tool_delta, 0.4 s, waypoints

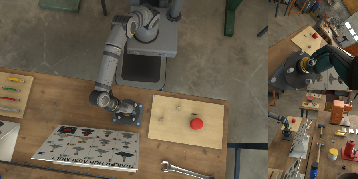R -22 1048 150, 0 100 0, 96 0 -27, 22, tips 13 20 105, 18 55 106, 3 55 106. Base. Camera 1172, 1 97 23, 100 -1 0

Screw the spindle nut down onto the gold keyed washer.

R501500500500500603482t501512497i500488497m500495499 B500500500
